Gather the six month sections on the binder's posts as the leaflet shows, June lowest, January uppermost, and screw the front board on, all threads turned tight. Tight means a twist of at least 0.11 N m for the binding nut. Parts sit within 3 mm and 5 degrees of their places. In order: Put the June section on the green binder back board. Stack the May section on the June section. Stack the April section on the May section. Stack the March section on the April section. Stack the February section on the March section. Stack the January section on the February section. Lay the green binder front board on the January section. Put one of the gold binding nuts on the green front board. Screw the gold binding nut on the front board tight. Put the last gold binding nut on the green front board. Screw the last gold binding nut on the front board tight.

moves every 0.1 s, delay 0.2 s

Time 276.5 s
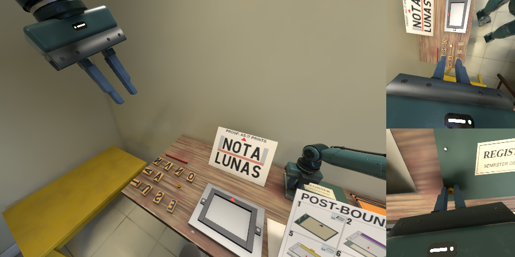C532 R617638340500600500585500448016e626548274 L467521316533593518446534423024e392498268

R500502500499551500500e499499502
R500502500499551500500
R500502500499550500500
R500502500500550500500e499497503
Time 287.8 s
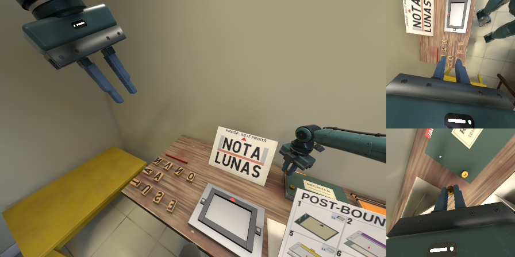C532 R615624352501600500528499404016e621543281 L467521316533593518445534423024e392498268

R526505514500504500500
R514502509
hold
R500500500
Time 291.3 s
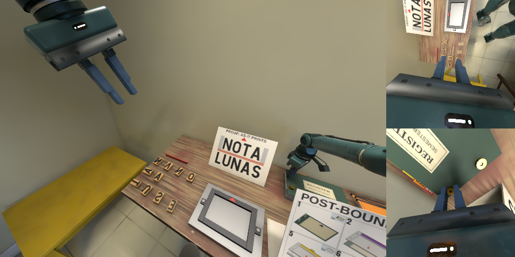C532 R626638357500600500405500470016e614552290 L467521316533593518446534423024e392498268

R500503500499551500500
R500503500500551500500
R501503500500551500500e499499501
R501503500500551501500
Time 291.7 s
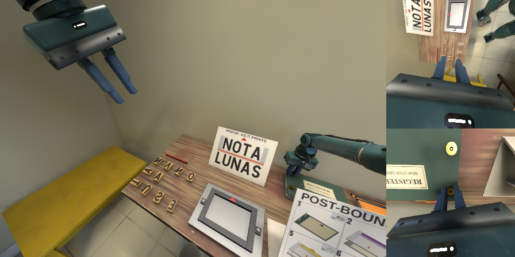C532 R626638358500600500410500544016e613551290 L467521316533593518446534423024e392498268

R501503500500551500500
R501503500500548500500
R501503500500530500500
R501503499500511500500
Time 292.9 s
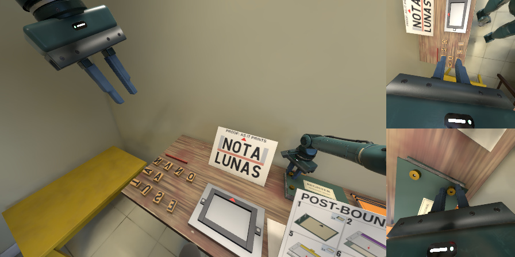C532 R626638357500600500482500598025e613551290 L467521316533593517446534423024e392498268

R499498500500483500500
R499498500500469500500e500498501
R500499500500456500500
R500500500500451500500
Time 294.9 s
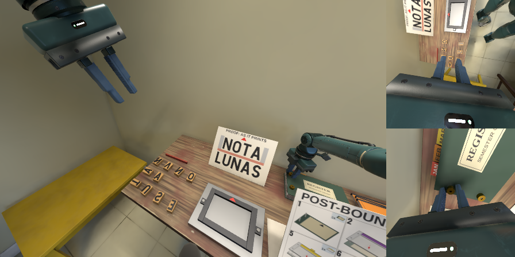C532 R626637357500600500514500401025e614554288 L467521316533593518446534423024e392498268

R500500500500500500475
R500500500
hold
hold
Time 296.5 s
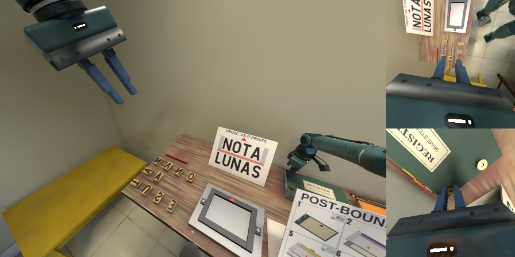C532 R626638357500600500406500466016e614553289 L467521316533593518446534423024e392498268

R500501499500551501500
R500501499499551500500
R500501499499551500500
R500501499499551501500
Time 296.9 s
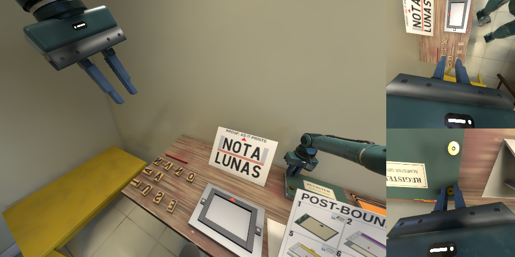C532 R626638357500600500408500540016e614551289 L467521316533593517446534423024e392498268

R500501499500551501500e499496502
R500501499500550500500
R500501499499547500500
R500501499499530500500
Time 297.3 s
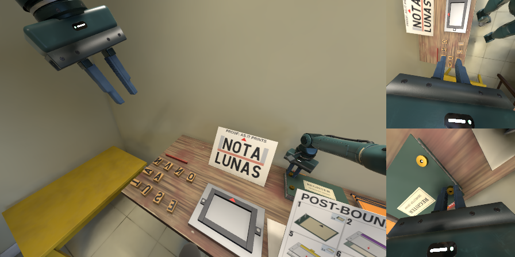C532 R626638357500600500461500592016e613551290 L467521316533593518446534423024e392498268

hold
hold
R500501499500500500500
hold
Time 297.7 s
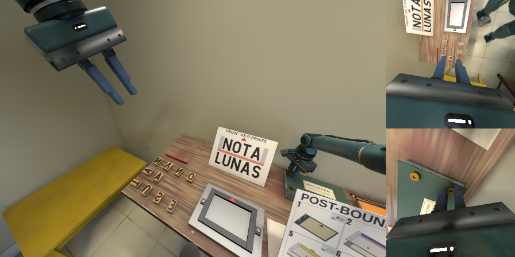C532 R626638357500600500487500599016e613551290 L467521316533593518446534423024e392498268

hold
R500501499500499500510
R500501500500499500509
R500501500
R499500501500500500500
R500499500500499500500
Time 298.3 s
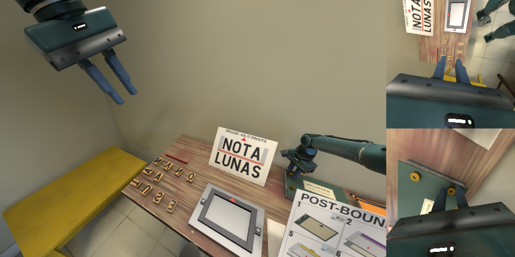C532 R626638357500600500487500599025e613551290 L467521316533593518446534423024e392498268

R500499500500492500500
R500499500500482500500
R500500500500468500500
R500500500500457500500e500500500
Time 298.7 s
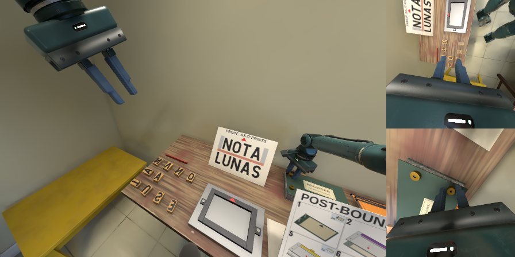C532 R626638357500600500482500598025e613551290 L467521316533593518446534423024e392498268

R500500500500452500500
R499499501501450500500
R500500500500450500500
R500500500500450500500e499500501
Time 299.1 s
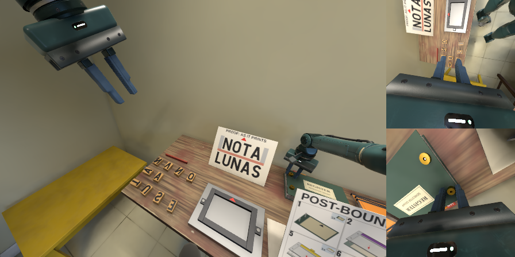C532 R626638357500600500431500572025e613551290 L467521316533593518446534423024e392498268

R500500500500450500500
R500500501501450500500
R501500500500450500500
R500500500500450500500
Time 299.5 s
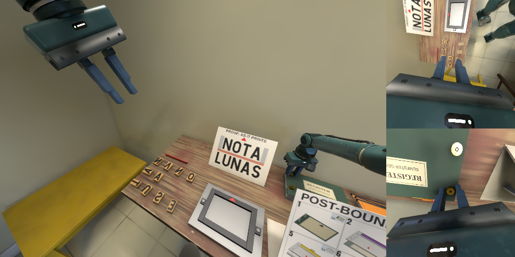C532 R626638357500600500400500506025e613552289 L467521316533593518446534423024e392498268

R500500500501450500500e501499500
R500500500501450500500
R500499500500451500500
R500500500500450499500
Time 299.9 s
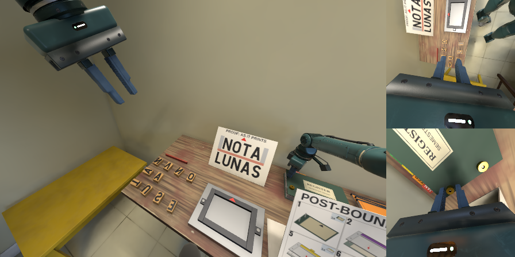C532 R626638357500600500430500429025e614552289 L467521316533593517446534423024e392498268

R500501500500450499500
R500500500500454500500e499498500
R500500500500471500500
hold
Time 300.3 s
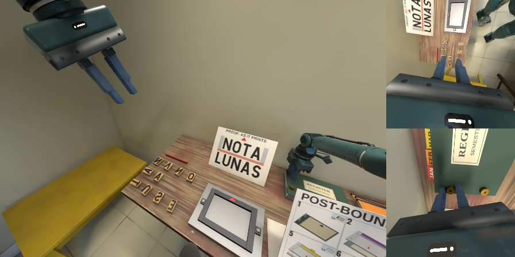C532 R626638357500600499496499400025e614553289 L467521316533593518446534423024e392498268

R500500500500498500500
R500500500500500500475
hold
hold
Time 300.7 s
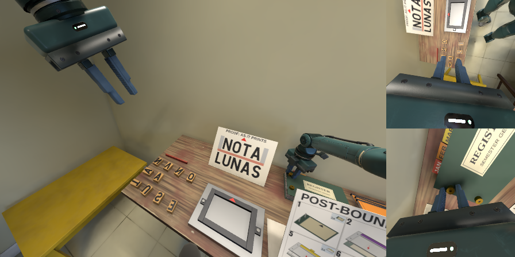C532 R626638357500600500514500401023e614553289 L467521316533593518446534423024e392498268

hold
R500500500500501500500
R500500500500508500500
R500501500500518500500
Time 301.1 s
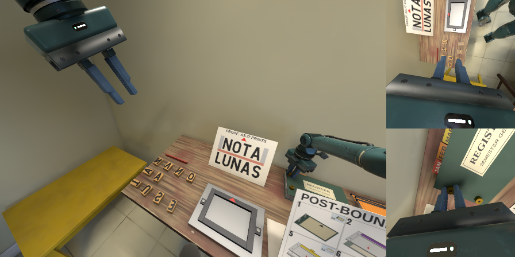C532 R626638357500600500513500401016e614553289 L467521316533593518446534423024e392498268

R500501500500532500500
R500501500500543500500
R500501500500548500500
R500501500500550500500e499496501
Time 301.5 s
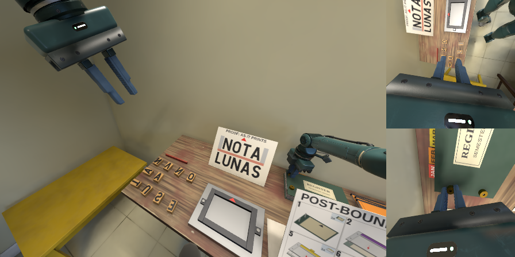C532 R626638357500600500469500405016e614553289 L467521316533593518446534423024e392498268

R500501499500550500500
R500501499500550500500
R500501499500550500500
R500501499500550501500
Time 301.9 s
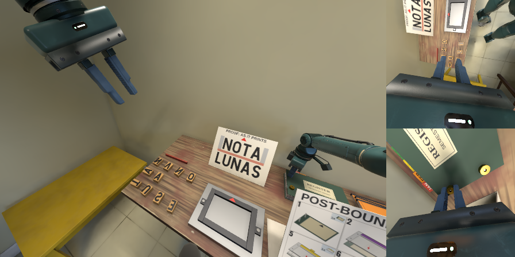C532 R626638357500600500413500451016e614552289 L467521316533593517446534423024e392498268

R500501499500550501500e499496503
R500501499499550501500
R500501499499549500500
R499501499499549500500
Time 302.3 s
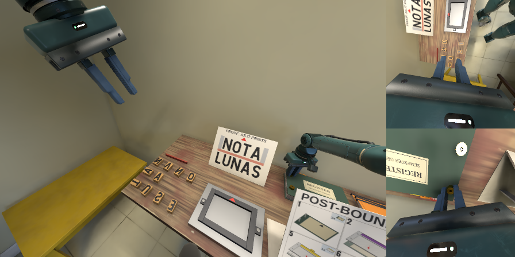C532 R626638358500600501401500515016e614552289 L467521316533593518446534423024e392498268

R499501499499550500500
R499501499499550501500
R499501499499550501500e498498502
R499501499500546500500
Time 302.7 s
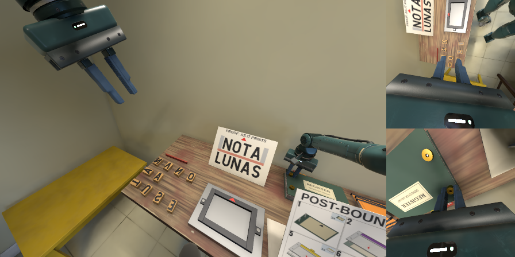C532 R626638357500600500445500583016e613551290 L467521316533593518446534423024e392498268

R499501499500529500500
hold
hold
hold
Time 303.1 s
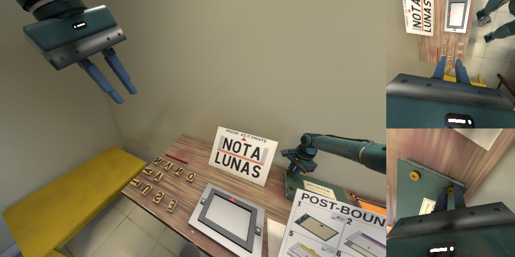C532 R626638357500600500486500599016e613550290 L467521316533593518446534423024e392498268

R499501500500500500510
R499501500500500500509
hold
R500500500
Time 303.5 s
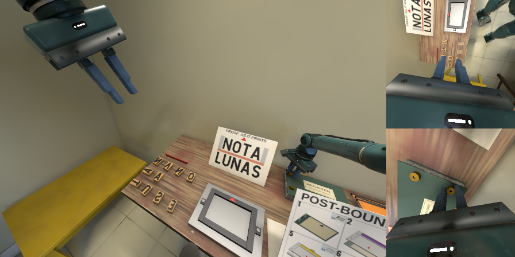C532 R626638357500600500487500599025e613550290 L467521316533593518446534423024e392498268

R500500500500495500500
R500499500500488500500
R500499500500476500500
R500500500500462500500
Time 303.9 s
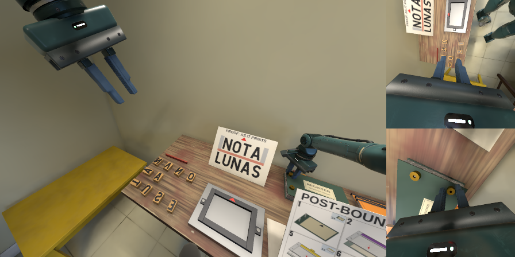C532 R626638357500600500479500598025e613550290 L467521316533593518446534423024e392498268

R500500500500453500500e499500502
R500500500500450500500
R500499501500450500500
R500500500500450500500
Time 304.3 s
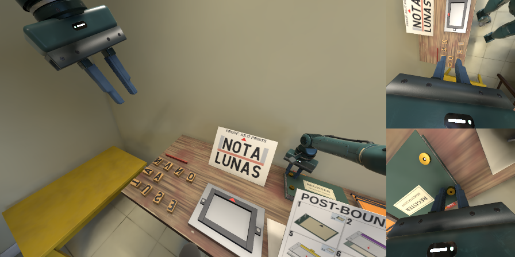C532 R626638357500600500431500572025e613551290 L467521316533593518445534423024e392498268

R500500500500450500500
R500500500500450500500e500501500
R500500500501450500500
R500500500501450500500
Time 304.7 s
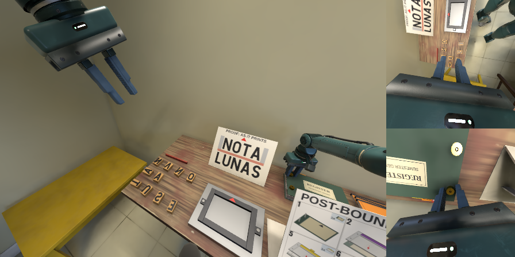C532 R626638357500600499400500496025e614552289 L467521316533593517446534423024e392498268

R501500500500450500500e499499500
R500500501500450500500
R499500501500450500500
R500500500500450500500
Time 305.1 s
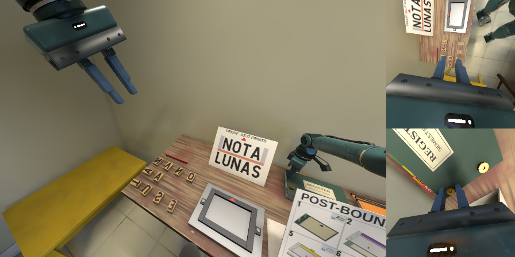C532 R626638357500600500430500429025e614552289 L467521316533593518446534423024e392498268

R501500500501451500500
R501500500501451500500e501499499
R500500500500461500500
R499499500500481499500
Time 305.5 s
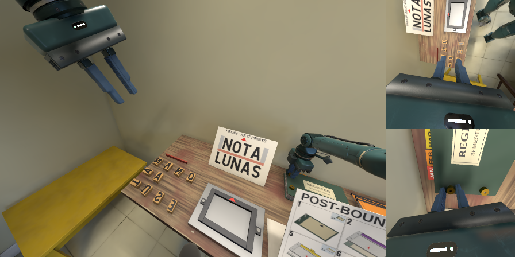C532 R626638357500600500496500400025e614553289 L467521316533593518446534423024e392498268

R500500499500495499500
hold
R500500500500500501475
hold
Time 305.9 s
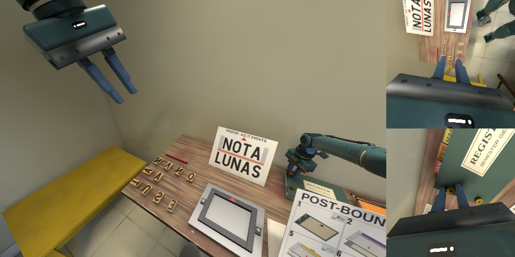C532 R626638357501600500514500401025e614553289 L467521316533593518446534423024e392498268

hold
hold
R500501500500505500500
R500501500500512500500
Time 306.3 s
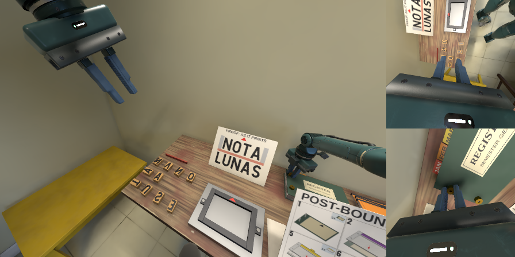C532 R626638357500600500514500401016e614553289 L467521316533593518446534423024e392498268

R500501500500524500500
R500501500500538500500
R500501500500547500500e499497503
R500502500499550500500
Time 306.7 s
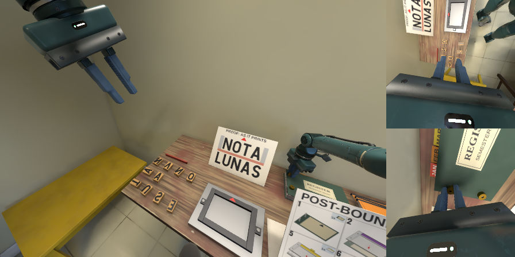C532 R626638357500600500478500402016e614553288 L467521316533593518446534423024e392498268

R500502500499550500500
R500502500500550500500
R500502500500550500500
R500502500499550500500e498499502
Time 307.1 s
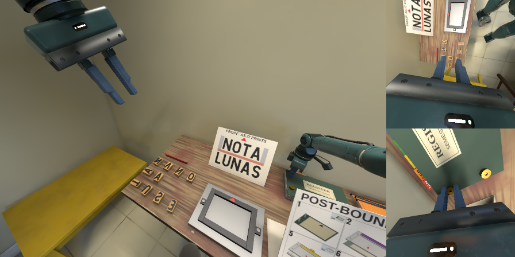C532 R626638357500600500423500436016e614553289 L467521316533593518446534423024e392498268

R500502500499550500500
R500502500500550501500
R500502500500550501500e499498501
R500502500500550500500
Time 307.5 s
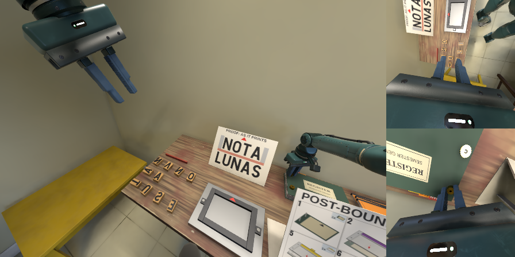C532 R626637357500600500401500514016e614552289 L467520316533593518446534423024e392498268

R500502500499550500500
R500502500499550500500
R500502500500550500500e499497501
R500502499500549500500
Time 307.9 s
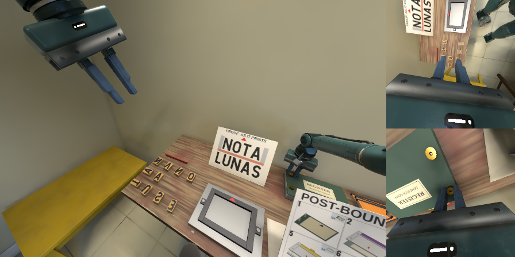C532 R626638357500600500437500578016e613552290 L467521316533593518446534423024e392498268

R500502499500538500500
R500502500500519500500
hold
hold
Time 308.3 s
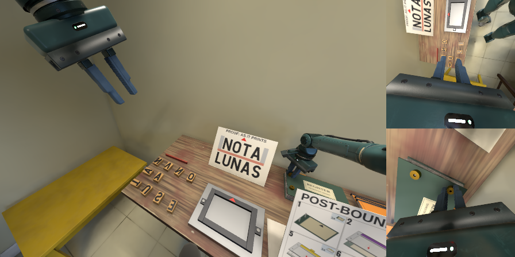C532 R626638357500600500485500599016e613551290 L467521316533593518446534423024e392498268

hold
R500502499500500500510
R500502499500500500509
hold
R500499501500499500500
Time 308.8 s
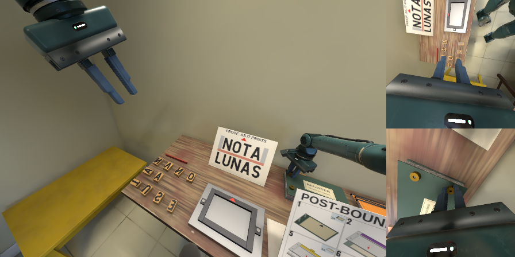C532 R626638357500600500487500599022e613551290 L467521316533593518446534423024e392498268

R500499501500495500500
R499500500500488500500
R500500500500475500500
R500500500500462500500e500501500
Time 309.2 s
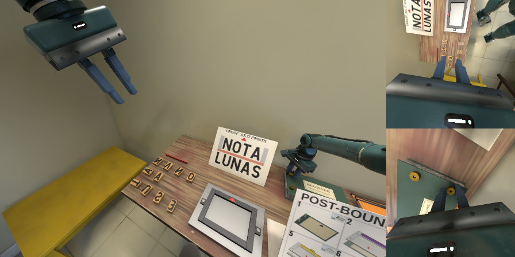C532 R626638357500600500482500598025e613551290 L467521316533593518446534423024e392498268

R500500500500453500500
R500500500500450500500e500500500
R501500500500450500500
R500500501500450500500
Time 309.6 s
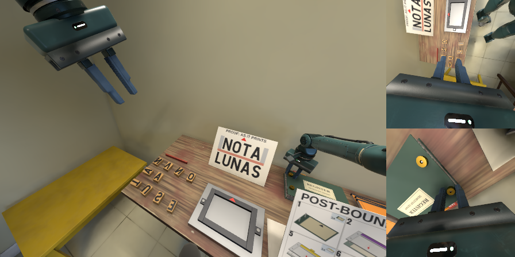C532 R626638357500600500430500572025e613551290 L467521316533593518446534423024e392498268

R500500500500450500500
R500500499500450500500e501501498
R500500500501450500500
R500500501501450500500e500499501
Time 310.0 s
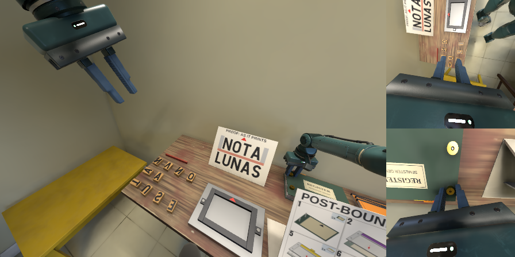C532 R626638357500600500401500514025e614552289 L467521316533593518446534423024e392498268

R500500500500451500500
R500499500500451500500
R501500500500450500500
R500500500500450500500
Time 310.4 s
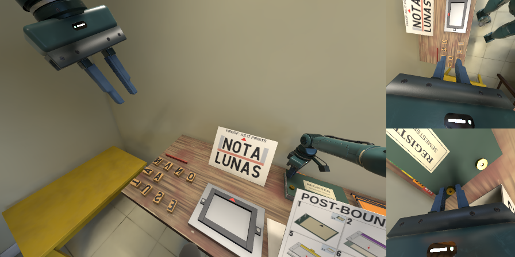C532 R626638357500600500423500436025e614553289 L467521316533593517446534423024e392498268

R500501500500450500500e499499499
R500500500501450500500
R500499501501461500500
R500500499500481499500
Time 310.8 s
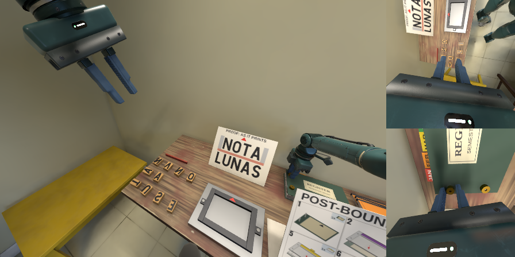C532 R626638357500600500488500401025e614553289 L467521316533593518446534423024e392498268

R500501500
R500500500500500500500
R500500500500500500475
hold
